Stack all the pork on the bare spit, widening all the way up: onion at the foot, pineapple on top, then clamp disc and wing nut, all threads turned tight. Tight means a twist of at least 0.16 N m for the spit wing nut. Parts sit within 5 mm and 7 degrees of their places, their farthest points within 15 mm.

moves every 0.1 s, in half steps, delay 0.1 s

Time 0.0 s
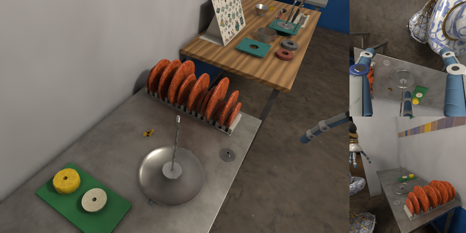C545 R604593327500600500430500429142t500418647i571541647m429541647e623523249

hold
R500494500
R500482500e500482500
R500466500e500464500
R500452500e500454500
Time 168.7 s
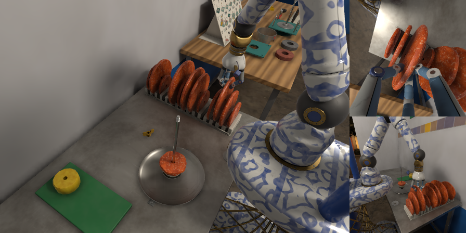C545 R567637440500600500418500557005t500484646i507505644m497506645e572513386

R500504500t500529482i472482473m531478467
R500510500t500530480i470481471m532478464
R500518500i470481470
R500522498t500524486i476485479m526482475
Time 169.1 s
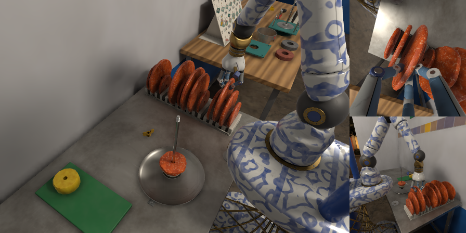C545 R567639440500600500418500557004t500484646i507505643m497505645e571514387

R500520498t500509496i491494494m510493493
R500510500t500499500i501500500m499500500
Rt500499500i501501500m499501500
Rt500499500i501501500m499501500
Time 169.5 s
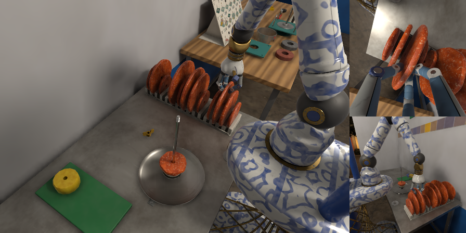C545 R567643440500600500418500557008t500482646i508506644m495506646e570516390

Rt500499499i501501499m499501499
R500500500t500495499i505502500m494502499
Rt500494499i507503501m488504500
Rt500494500i508503502
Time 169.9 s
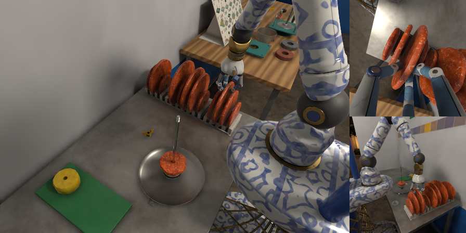C545 R567643440500600500418500557015t500478646i511508644m492508645e570516390

Rt500499501i506502502m491503501
hold
Ri502501501
hold
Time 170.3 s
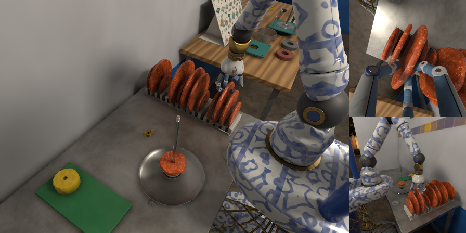C545 R567643440500600500418500557028t500476646i518510646m482511646e570516390

hold
R500492500
R500484500i501500500
R500470500t500501500
R500458502t500503500i500500501m500499500
